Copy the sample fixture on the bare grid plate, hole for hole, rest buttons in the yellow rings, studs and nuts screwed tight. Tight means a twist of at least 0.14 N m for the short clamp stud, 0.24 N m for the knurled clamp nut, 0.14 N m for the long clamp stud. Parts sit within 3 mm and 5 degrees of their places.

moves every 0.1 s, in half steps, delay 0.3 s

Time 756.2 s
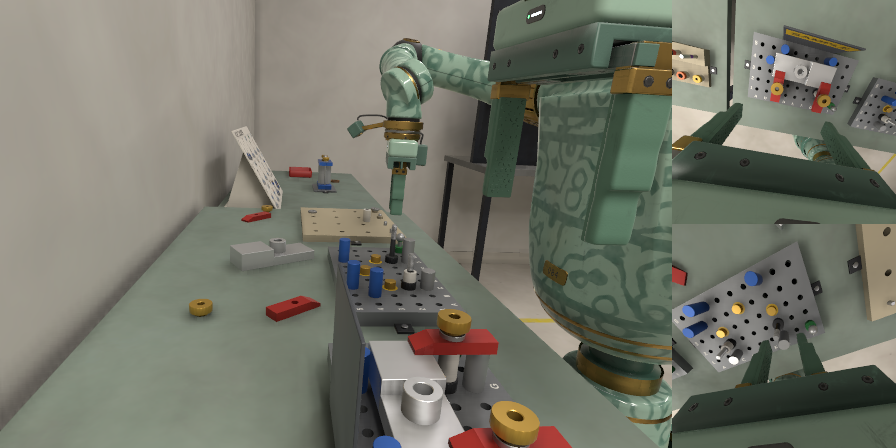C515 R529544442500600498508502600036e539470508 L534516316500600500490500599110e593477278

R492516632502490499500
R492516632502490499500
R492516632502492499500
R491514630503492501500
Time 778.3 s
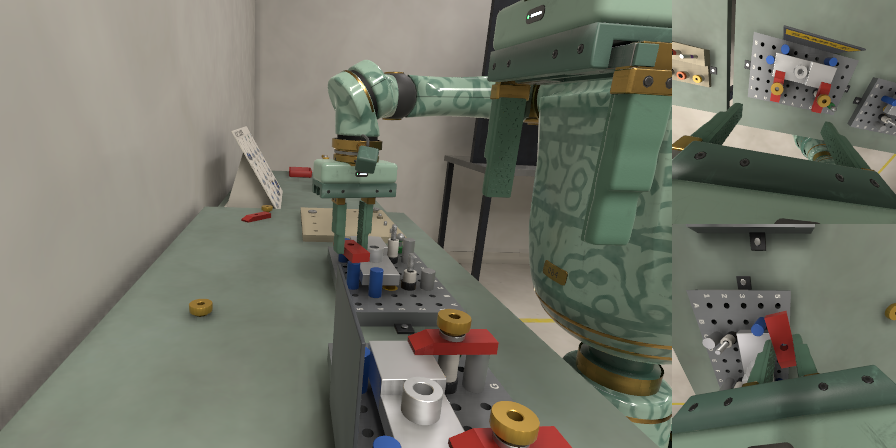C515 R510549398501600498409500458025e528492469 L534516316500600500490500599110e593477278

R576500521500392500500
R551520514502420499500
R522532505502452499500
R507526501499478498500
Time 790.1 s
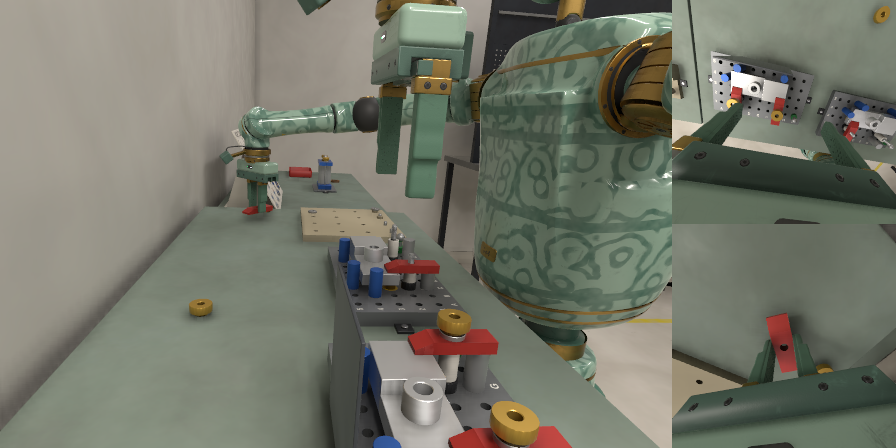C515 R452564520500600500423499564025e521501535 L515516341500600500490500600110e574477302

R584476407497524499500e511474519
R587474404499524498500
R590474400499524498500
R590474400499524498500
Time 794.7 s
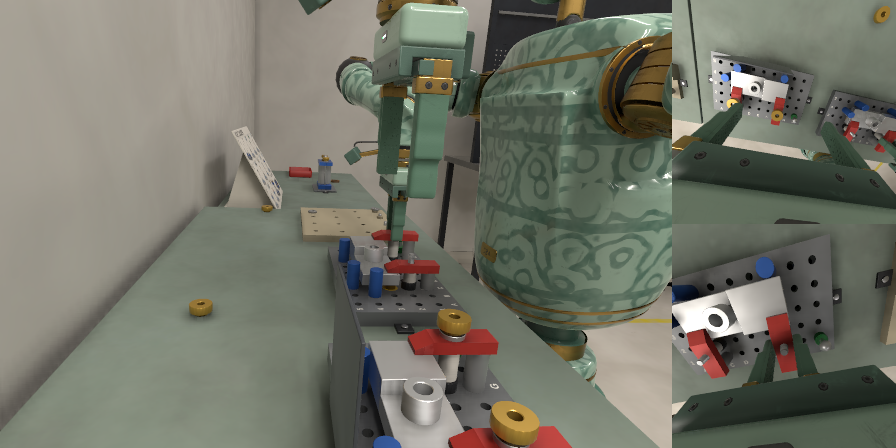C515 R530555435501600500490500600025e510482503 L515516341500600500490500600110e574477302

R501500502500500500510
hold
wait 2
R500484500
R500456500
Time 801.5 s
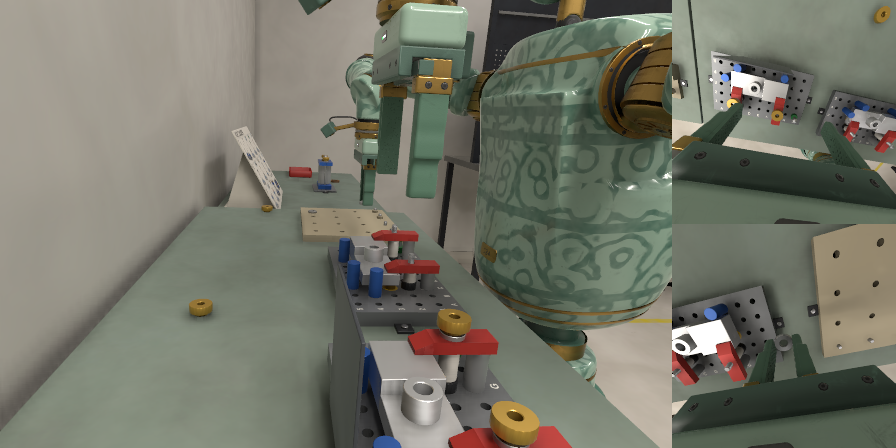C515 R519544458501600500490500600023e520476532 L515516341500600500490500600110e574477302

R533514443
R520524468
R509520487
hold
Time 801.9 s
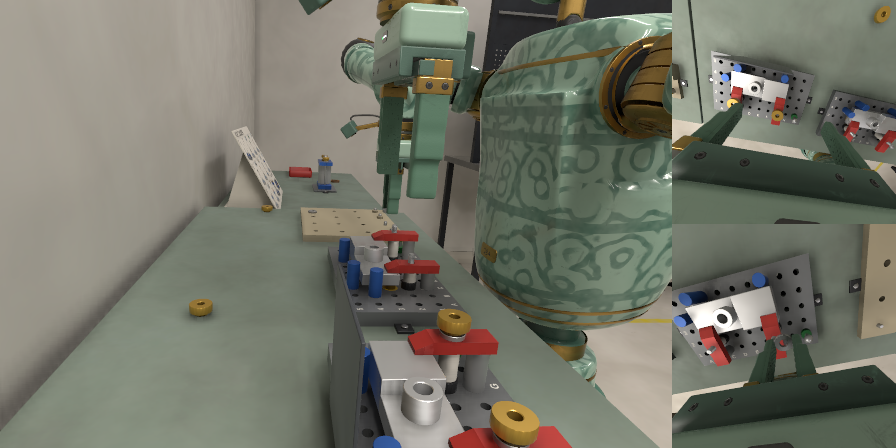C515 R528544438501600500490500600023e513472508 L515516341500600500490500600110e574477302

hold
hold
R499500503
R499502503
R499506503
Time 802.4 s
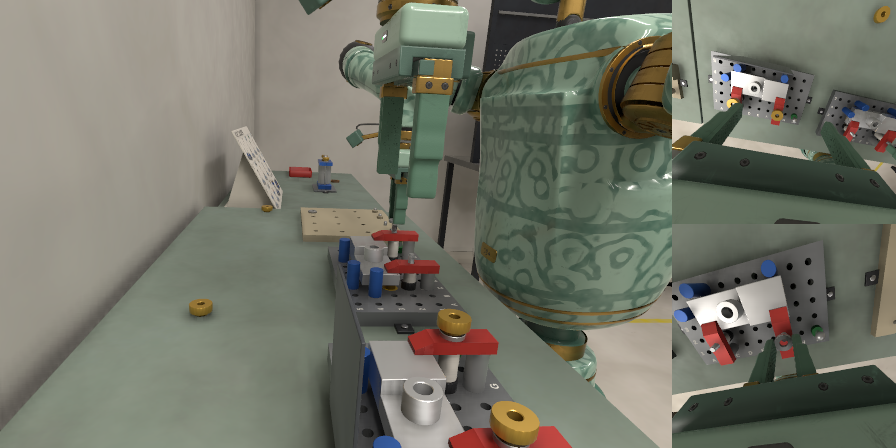C515 R530547435501600499490501600023e511474503 L515516341500600500490500600110e574477302

R500508500e497516499
R500510500e498514496
R500510500e498508501
R500510500e499508498
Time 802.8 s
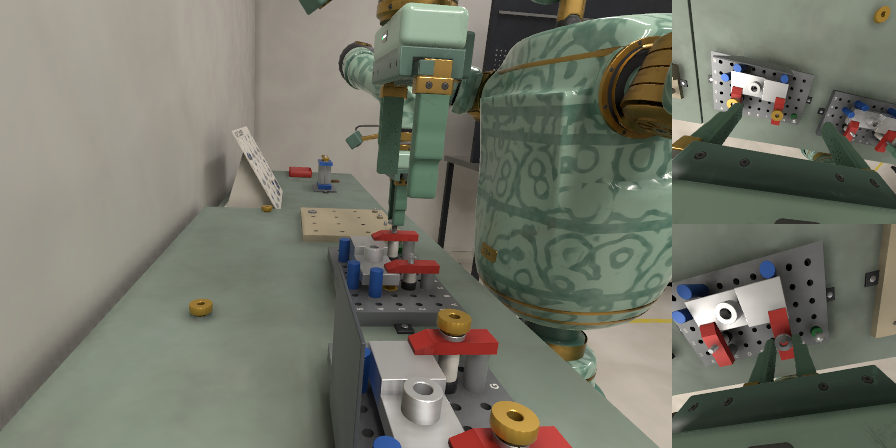C515 R530548436501600499490501600023e511474503 L515516341500600500490500600110e574477302

R503510501
R502510499
R500512500
R500508500
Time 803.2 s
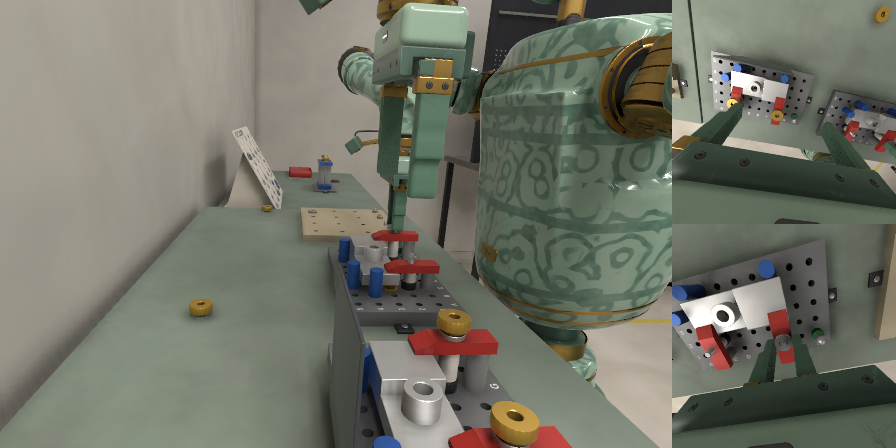C515 R530550436501600499490501600023e511477503 L515516341500600500490500600110e574477302

R500500500
hold
hold
R501500502
hold
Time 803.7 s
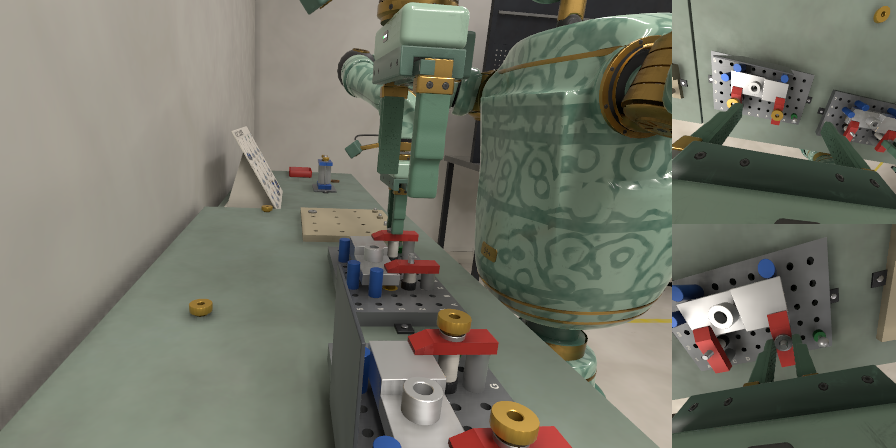C515 R530552435501600499490501600023e511478503 L515516341500600500490500600110e574477302

hold
R500500500500500500510
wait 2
R500480504
R497454508500500500507
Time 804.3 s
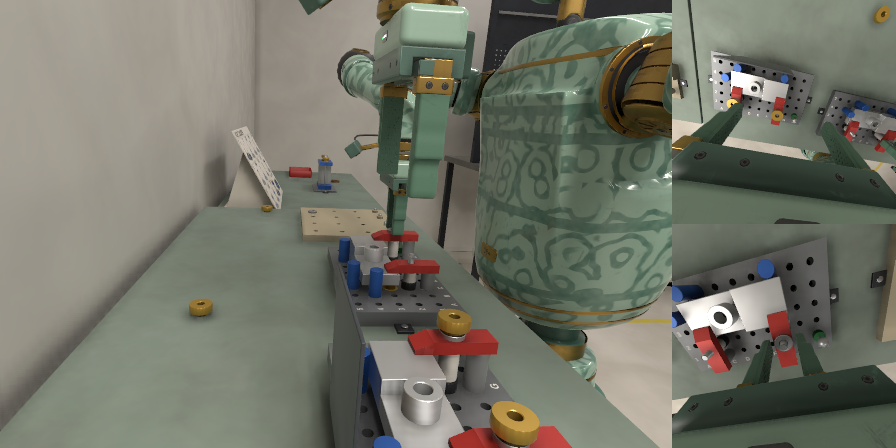C515 R530552436501600499490501600033e511478503 L515516341500600500490500600110e574477302

R488448530
R474466561
R461488591
R454506610e533524617
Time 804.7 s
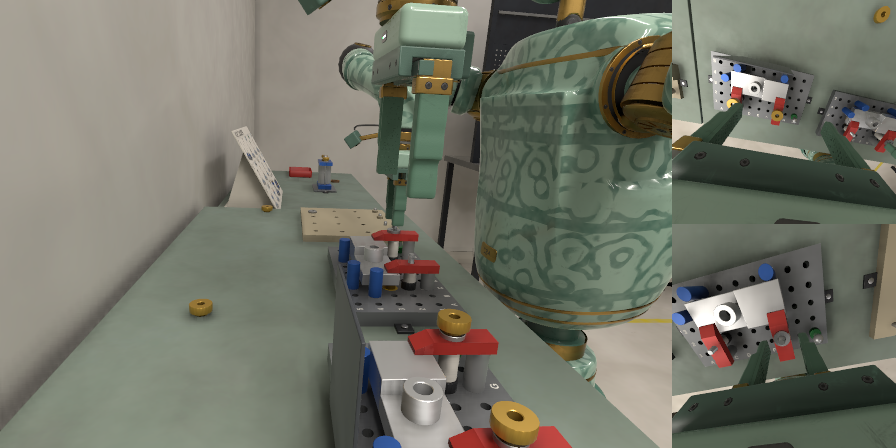C515 R529546437501600499490501600040e511475504 L515516341500600500490500600110e574477302

R450514619
R449518621
R448518624
R447518627
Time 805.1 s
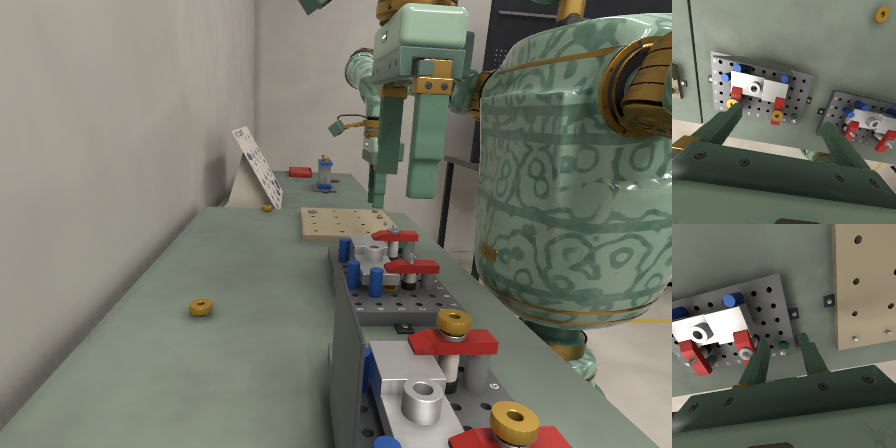C515 R520544456501600498490502600040e516474524 L515516341500600500490500600110e574477302

R447518627
R447518627
R446516625
R446516625
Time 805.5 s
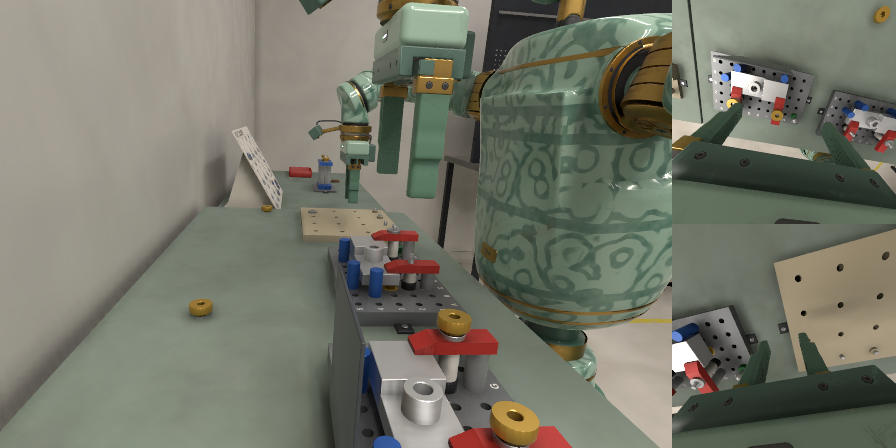C515 R509548482501600498490502600040e530481548 L515516341500600500490500600110e574477302

R446516625
R449518621
R453520611
R459522597
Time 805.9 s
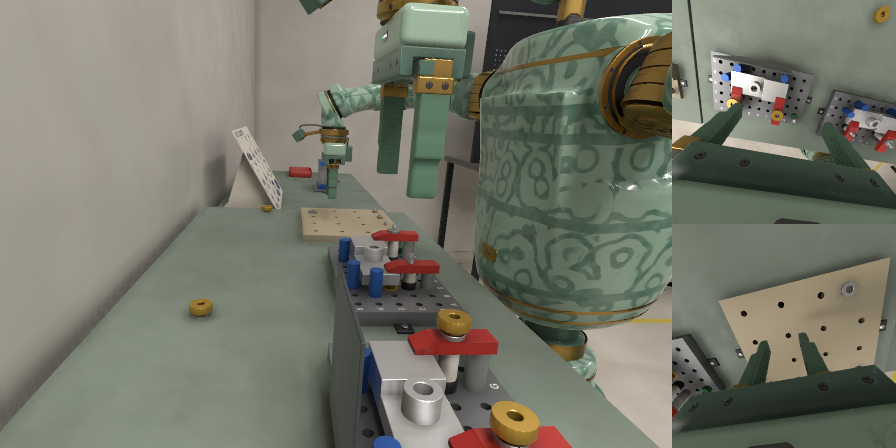C515 R498551508500600498490502600040e544486561 L515516341500600500490500600110e574477302

R469526570
R482534542
R491530519
hold
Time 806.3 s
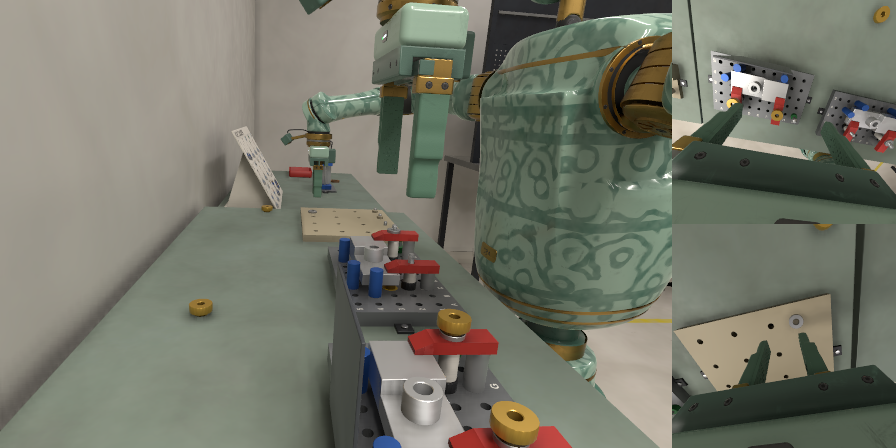C515 R489555529500600498490502600040e551488565 L515516341500600500490500600110e574477302

hold
R500500500
R500500500501500502500
R500512500
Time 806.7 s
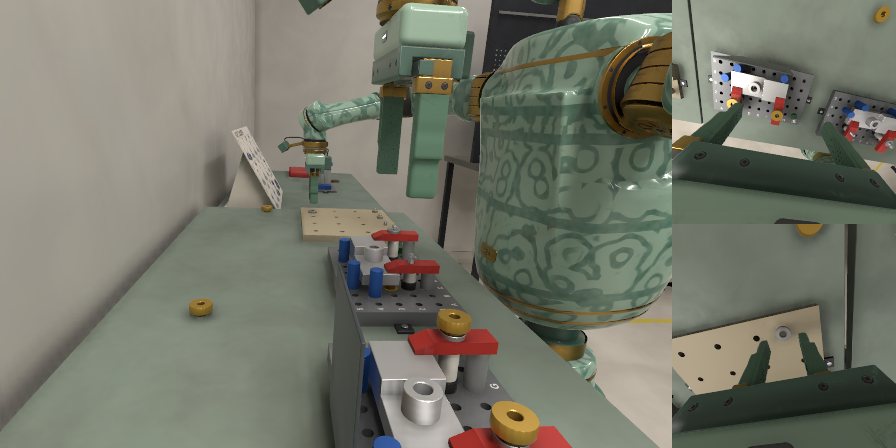C515 R487560533500600499490501600040e550490565 L515516341500600500490500600110e574477302

R501530497
R501538497
R502532499
R500518500
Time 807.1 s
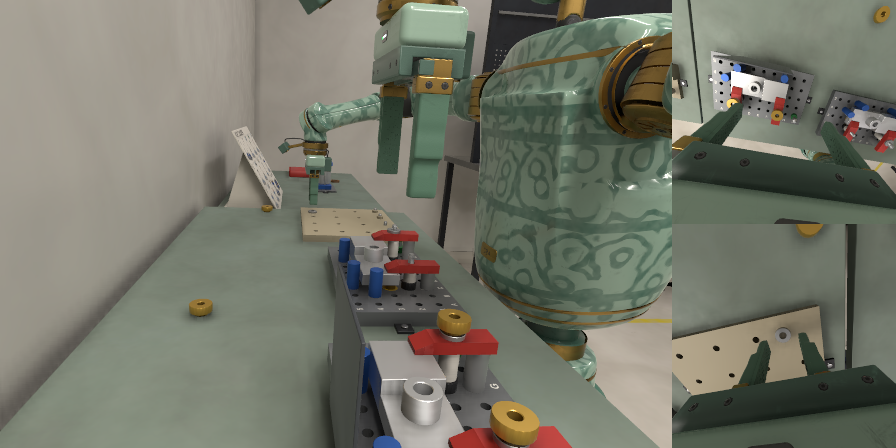C515 R487562533499600499490501600040e550490565 L515516341500600500490500600110e574477302

hold
hold
R502498499500500500460
hold
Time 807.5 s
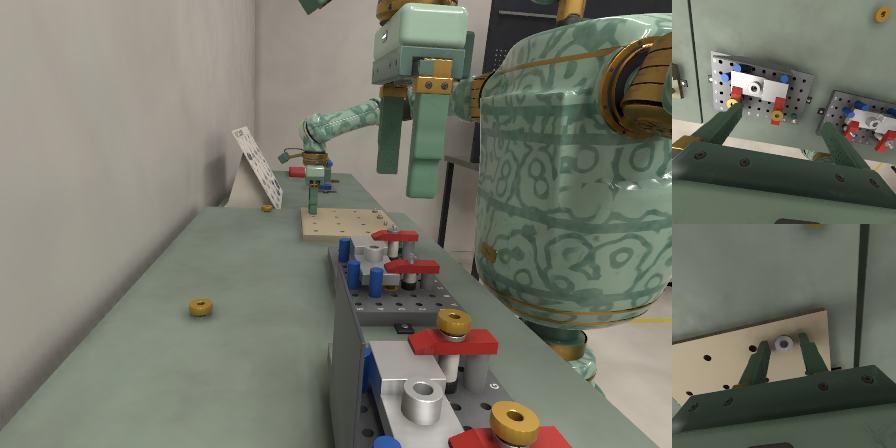C515 R487568533499600499491501600040e549493564 L515516341500600500490500600110e574477302

hold
hold
hold
hold
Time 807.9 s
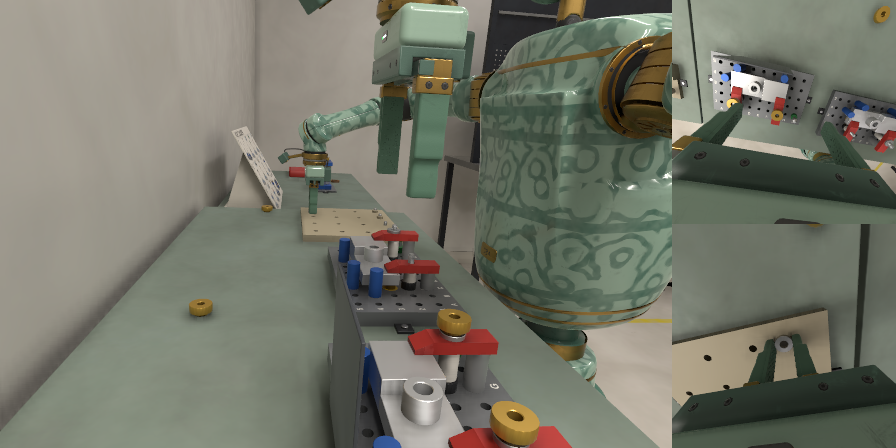C515 R487568533499600499490501600024e549493564 L515516341500600500490500600110e574477302

R501472497
R506448489
R515442462
R526456433e491480495
R532470408e479482488
R536480394e466486479
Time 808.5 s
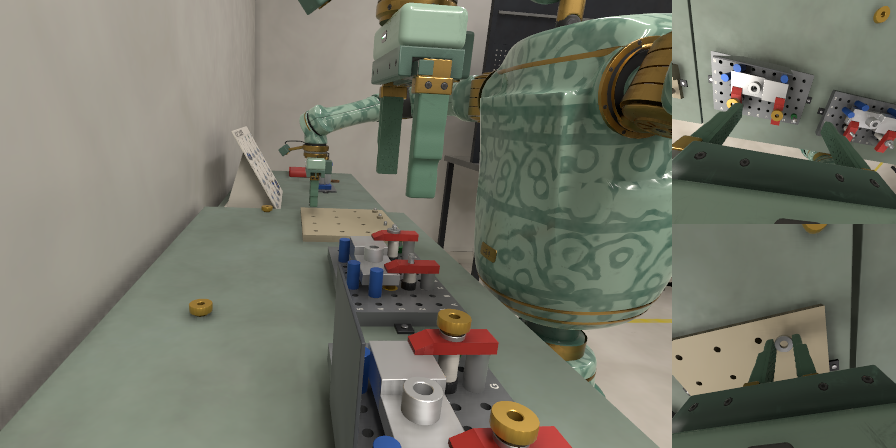C515 R488561531499600499491501600024e550491564 L515516341500600500490500600110e574477302

R541484386
R543482380
R544482378
R543482376
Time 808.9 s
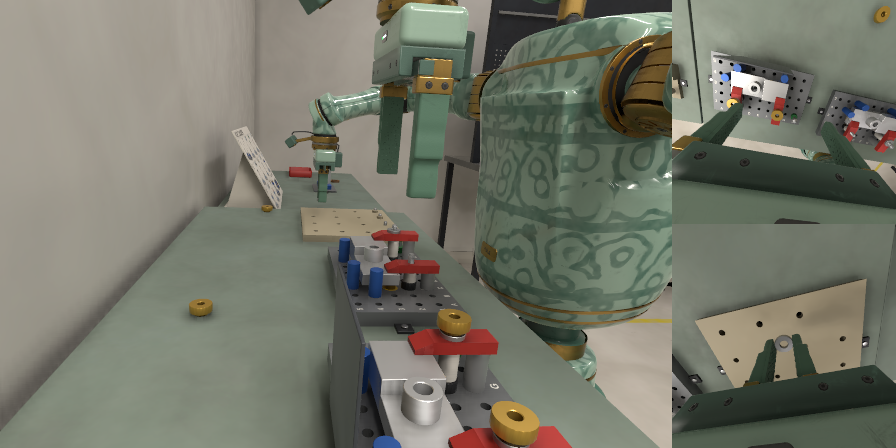C515 R494555511499600500490500600024e546488562 L515516341500600500490500600110e574477302

R543482376
R545482375
R544484378498500501500
R544484378
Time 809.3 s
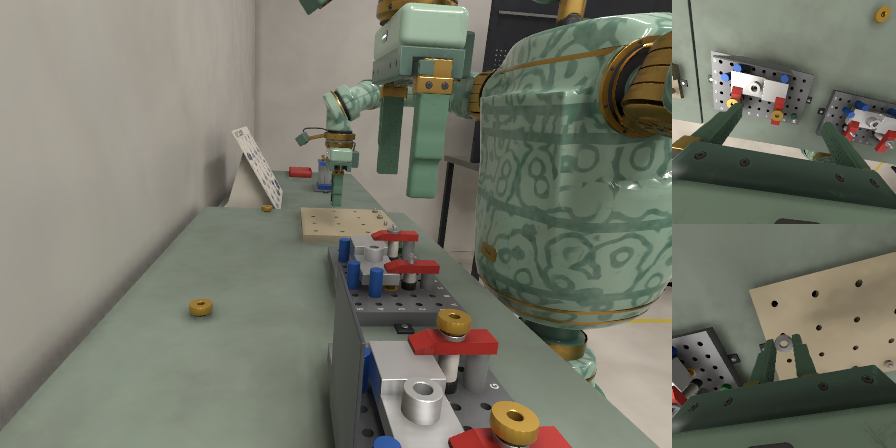C515 R504552486500600500490500600024e534485553 L515516341500600500490500600110e574477302

R546482377
R544482378
R543482376
R542482374
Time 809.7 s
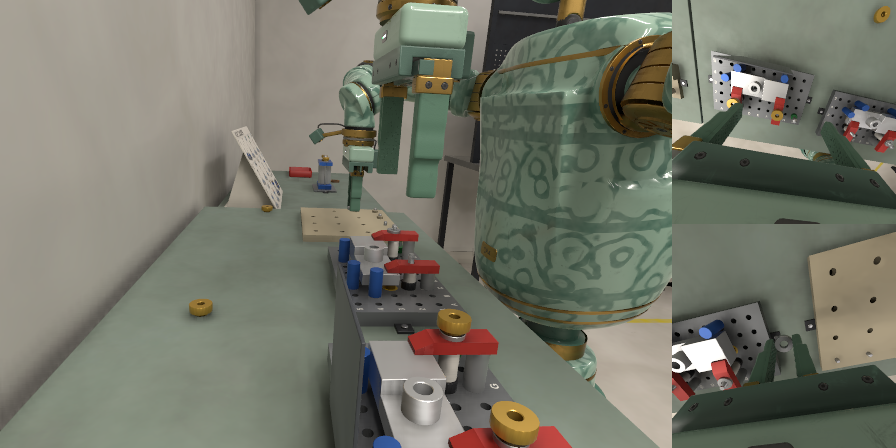C515 R513548461499600500490500600024e520480534 L515516341500600500490500600110e574477302

R543482376
R546482377
R543484385
R536490394
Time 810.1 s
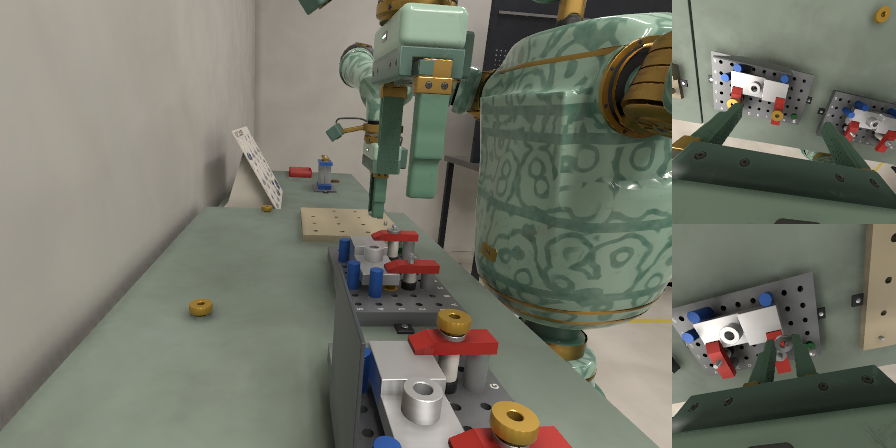C515 R522545435500600500490500600024e512474508 L515516341500600500490500600110e574477302

R530508413
R523530432e509530434
R513542463
R506542484
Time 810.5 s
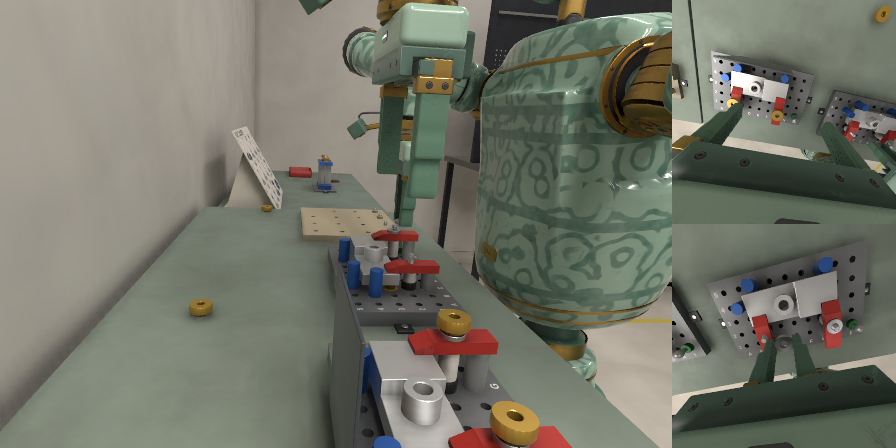C515 R530542412500600500490500600024e513470482 L515516341500600500490500600110e574477302

R501526497
hold
R500500500
hold
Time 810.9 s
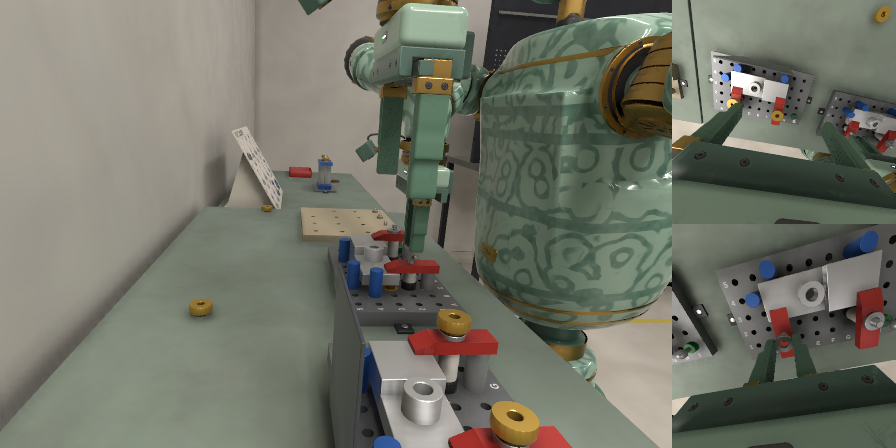C515 R533551405500600500491500600024e514476472 L515516341500600500490500600110e574477302

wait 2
R501500502
R501502502
R501504502
R501508502
R501510502
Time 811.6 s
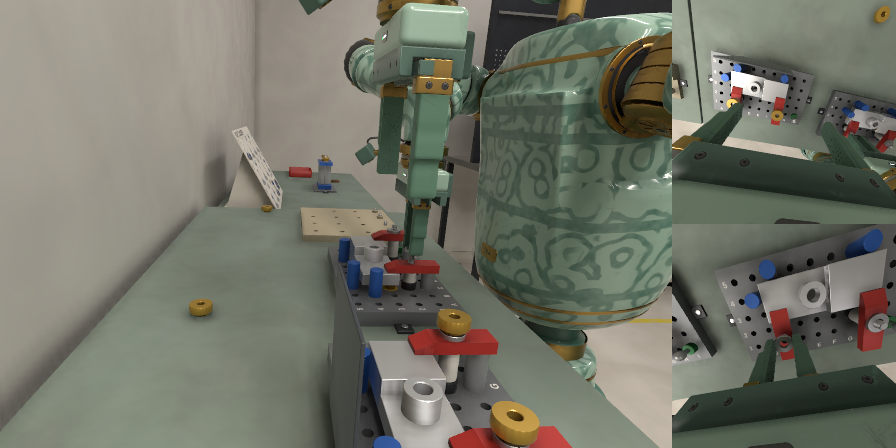C515 R533551405500600499490501600024e514477472 L515516341500600500490500600110e574477302

R500510500
R500510500
R502510499
R503510501
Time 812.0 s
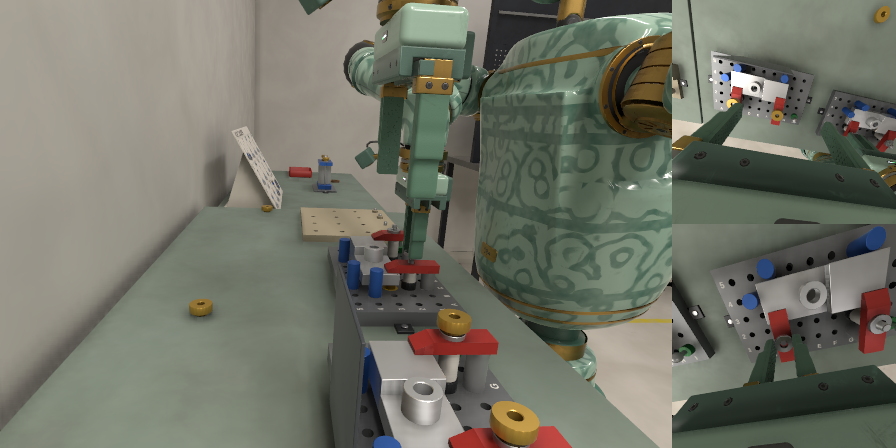C515 R533553406500600500490500600024e514478473 L515516341500600500490500600110e574477302

R503510501
R500508500
R500504500
hold
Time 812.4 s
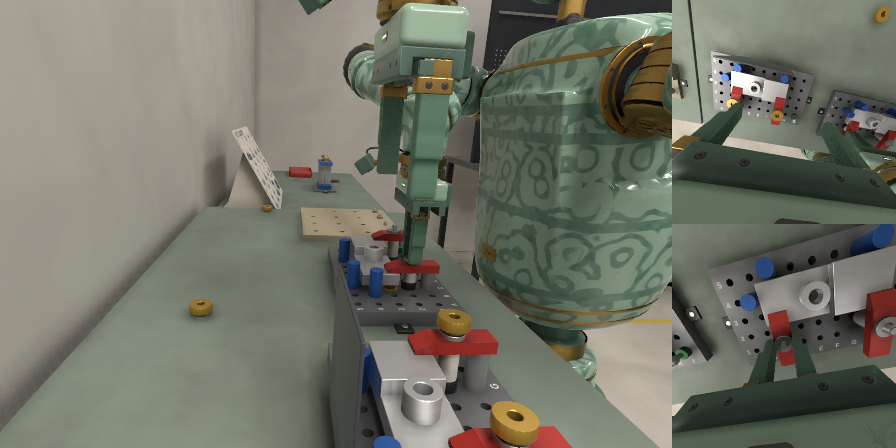C515 R533555406500600500491500600024e514480472 L515516341500600500490500600110e574477302

hold
R500500500
hold
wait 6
R500500500500500500510
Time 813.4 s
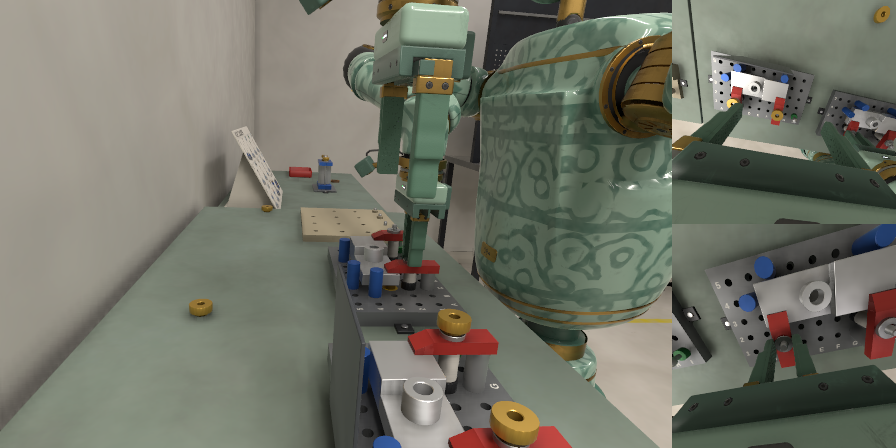C515 R533556406500600500491501600024e514480472 L515516341500600500490500600110e574477302

hold
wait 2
R501492502
R500468504500494500500
R493448514500486500500
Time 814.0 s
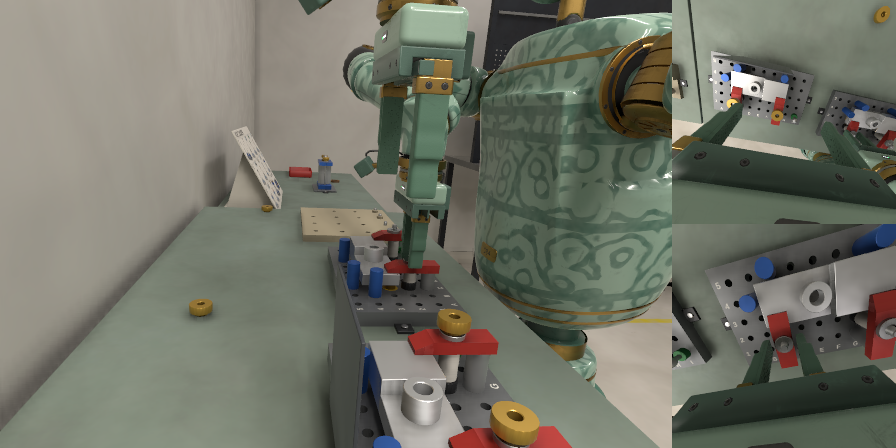C515 R532556406500600500491500600034e514480472 L515516341500600500490500600110e574477302

R478452542499476498500
R463470571501464497514
R449492593502454499500
R443506604500448500500e487534612
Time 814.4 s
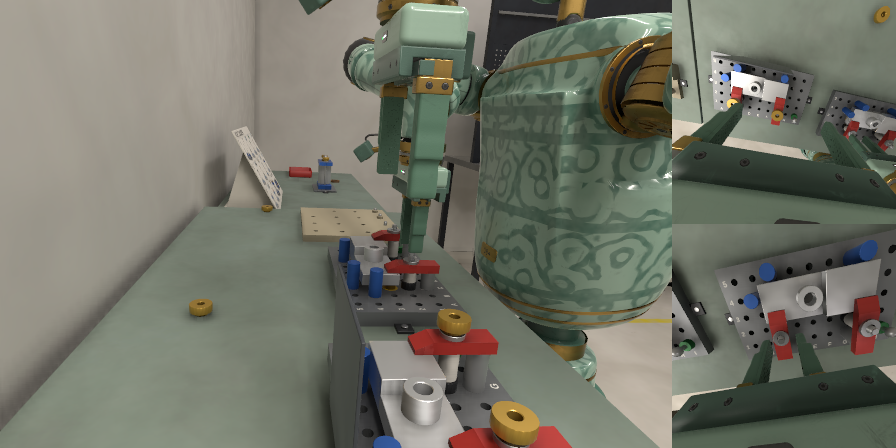C515 R531549408500600499484501599034e514477474 L515516341500600500490500600110e574477302

R438512613500446500500e495542626
R436512617502444499500e506542625
R434512617502442499500
R435514619502442499500
